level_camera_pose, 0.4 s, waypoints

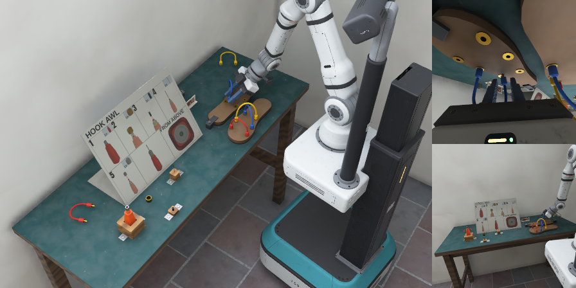R 31 1438 1585, -67 73 -13, 32 12 -94, 27. Base. Camera 1486, -1 73 68, 100 2 0
R508860646433573487532512406027 B500500500

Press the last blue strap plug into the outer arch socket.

R508859646433573487532512406000
